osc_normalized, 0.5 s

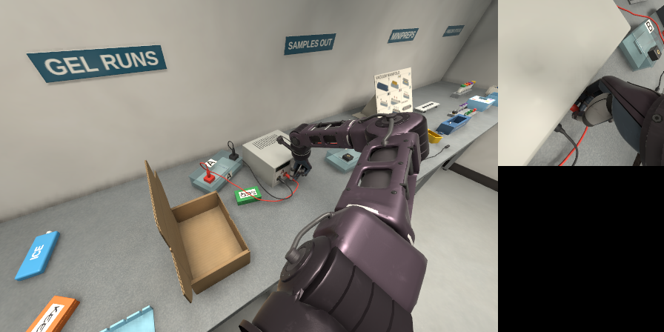R 299 -575 42, 5 43 -90, -16 -89 -44, 4, tips 12 31 104, 22 49 106, 6 46 105, -8 33 49, -18 34 44. Base. Head -50 40. Camera 103 -69 543, 49 -58 -65, -77 -64 0

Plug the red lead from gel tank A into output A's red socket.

[0.080, -0.020, 0.002, 0.000, 0.000, 0.000, 1.00, -0.005, 0.007, 0.002, 0.000, 0.000, 0.000, -0.003, -0.006, -0.001, 0.001, 0.011, -0.010, 0.000, 0.000, 0.000, 0.000, 0.000, 0.000, 0.000, 0.000]
